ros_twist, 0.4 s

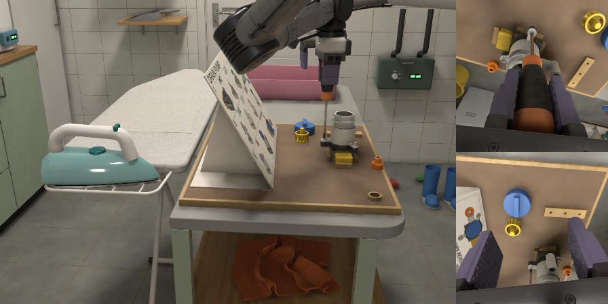R 560 -260 218, 0 0 -100, -52 -85 0, 70. L 388 -100 231, 0 0 -100, 80 -60 0, 29. Base. Camera -378 854 523, 72 -59 -38, -64 -77 -1

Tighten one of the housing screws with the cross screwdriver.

right_twist: {linear: {x: 0.000, y: 0.000, z: 0.000}, angular: {x: 0.00, y: 0.00, z: 0.00}}
right_gripper: {position: 0.070}
left_twist: {linear: {x: 0.002, y: 0.002, z: 0.001}, angular: {x: 0.00, y: 0.00, z: -1.08}}
left_gripper: {position: 0.000}
cmd_vel: {linear: {x: 0.000, y: 0.000}, angular: {z: 0.000}}
